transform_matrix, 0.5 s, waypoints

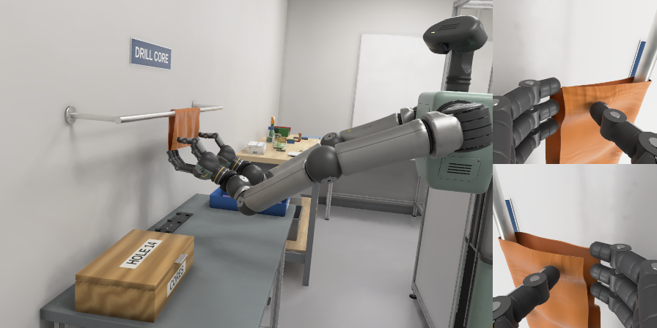R 879 -121 329, 89 7 46, 46 3 -89, 29, tips 0 -24 145, 23 23 147, 0 23 147, -23 22 147. L 872 99 332, 89 -2 45, -45 1 89, 30, tips 0 24 145, 23 -23 147, 0 -23 146, -23 -23 146. Base. Camera 360 1383 534, 21 -96 -17, -97 -23 7
right matrix: 0.076 0.459 0.885 0.879 -0.997 0.031 0.070 -0.121 0.005 -0.888 0.460 0.329; gripper: 0.029; thumb: 0.000 -0.024 0.145; index: 0.023 0.023 0.147; middle: 0.000 0.023 0.147; ring: -0.023 0.022 0.147
left matrix: 0.028 -0.448 0.894 0.872 1.000 0.014 -0.025 0.099 -0.001 0.894 0.448 0.332; gripper: 0.030; thumb: 0.000 0.024 0.145; index: 0.023 -0.023 0.147; middle: 0.000 -0.023 0.146; ring: -0.023 -0.023 0.146
base: 0.000 0.000 0.000

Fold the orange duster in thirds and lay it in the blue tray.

right matrix: 0.076 0.459 0.885 0.880 -0.997 0.031 0.070 -0.121 0.005 -0.888 0.460 0.341; gripper: 0.012; thumb: 0.000 -0.015 0.145; index: 0.023 0.014 0.147; middle: 0.000 0.013 0.147; ring: -0.023 0.013 0.147
left matrix: 0.028 -0.448 0.894 0.873 1.000 0.014 -0.025 0.099 -0.001 0.894 0.448 0.344; gripper: 0.013; thumb: 0.000 0.015 0.145; index: 0.023 -0.013 0.147; middle: 0.000 -0.015 0.146; ring: -0.023 -0.015 0.146
